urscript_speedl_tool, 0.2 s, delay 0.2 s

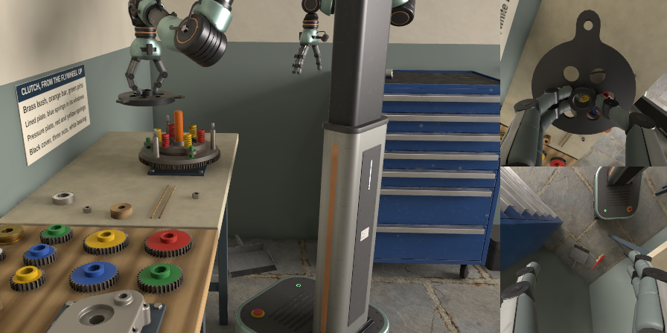R 226 228 1838, 0 100 0, -67 0 -74, 126, tips 0 -75 146, 12 74 147, -12 74 147. L -301 237 1382, -4 100 -2, 88 4 47, 32, tips 0 24 145, 12 -24 146, -12 -25 146. Base. Camera 455, 0 32 95, 100 -1 0

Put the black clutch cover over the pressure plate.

speedl(in_tool([0.000, 0.000, 0.000, 0.00, 0.00, 0.00]), a=5) # right
rq_move(0) # right
set_thumb([0.000, 0.000, 0.000]) # right
set_index([0.000, 0.000, 0.000]) # right
set_middle([0.000, 0.000, 0.000]) # right
speedl(in_tool([-0.159, 0.089, -0.003, -0.01, 0.04, -0.05]), a=5) # left
rq_move(221) # left
set_thumb([0.000, 0.000, 0.000]) # left
set_index([0.000, 0.000, 0.000]) # left
set_middle([0.000, 0.000, 0.000]) # left
set_base([0.000, 0.000, 0.00])
